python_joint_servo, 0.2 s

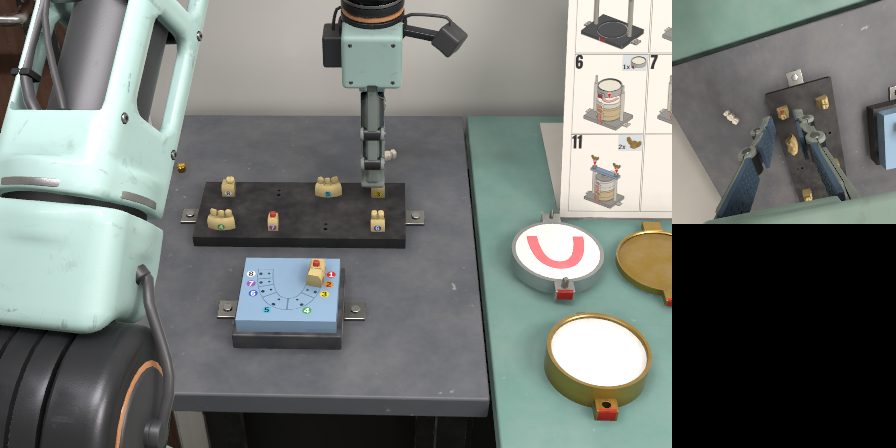R joints -6 49 -14 79 13 53 66, 619 -22 63, 0 0 -100, -97 -22 0, 28. Torso joints 403. Base. Camera -218 -236 701, 73 23 -65, 27 -96 -3
arm.servo_j([-0.111, 0.859, -0.238, 1.387, 0.228, 0.920, 1.159])
arm.gripper.move(0.028)
torso.move(0.403)
base.move(0.000, 0.000, 0.000)

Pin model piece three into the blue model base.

arm.servo_j([-0.111, 0.860, -0.239, 1.385, 0.228, 0.923, 1.161])
